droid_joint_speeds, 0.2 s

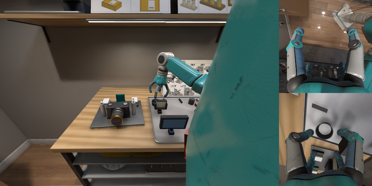R joints 1 35 27 95 35 -105 -118, 335 -579 100, 11 0 -99, -15 99 -1, 80, tips 0 -47 123, 46 0 123, 0 47 123, -46 0 123. L joints 157 90 -122 91 -52 116 -63, 324 424 627, 0 0 -100, 0 -100 0, 126, tips 0 73 123, 73 0 123, 0 -73 123, -73 0 123. Torso joints 663. Base. Head -55 28. Camera 128 -75 386, 51 -72 -47, -82 -57 0

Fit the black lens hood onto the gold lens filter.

[0.21, -0.03, 0.08, -0.63, -0.05, 0.09, 0.27, 0.36, 0.000, 0.000, 0.000, 0.000, 0.000, 0.000, 0.000, 0.000, 0.000, 0.000, 0.000, 0.000, 0.00, 0.00, 0.00, 0.00, 0.00, 0.00, 0.00, 0.00, 0.000, 0.000, 0.000, 0.000, 0.000, 0.000, 0.000, 0.000, 0.000, 0.000, 0.000, 0.000, 0.000, 0.000, 0.000, 0.00, 0.00, 0.00]
